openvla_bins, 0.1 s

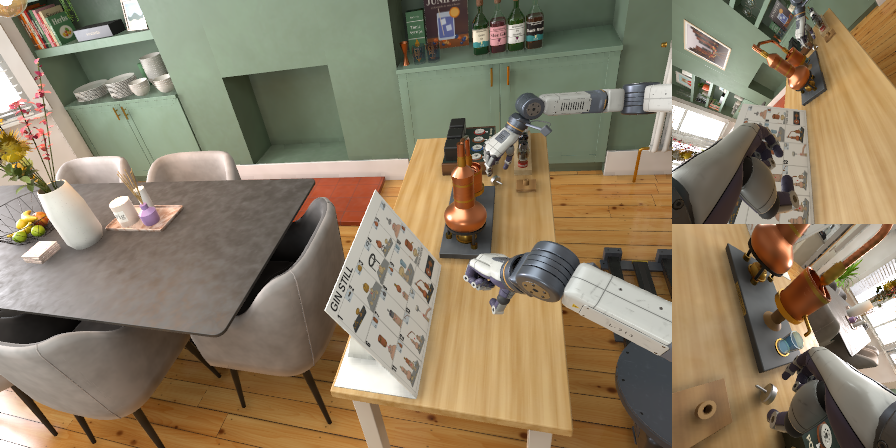R 539 -181 1506, 15 69 71, -91 38 -18, 31, tips 15 15 124, 15 78 126, 7 44 74, -10 40 66, -21 39 59. L 296 144 889, -12 74 67, 13 68 -72, 16, tips 17 -25 106, 17 -68 107, 6 -43 74, -10 -40 66, -21 -39 60. Base. Camera 899, -21 -79 -58

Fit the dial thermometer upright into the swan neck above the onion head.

128 128 128 128 128 128 82 128 128 128 128 128 128 128 128 128 128 128 128 128 128 128 128 128 128 128 128 128 43 128 128 128 128 128 128 128 128 128 128 128 128 128 128 128 128 128 128
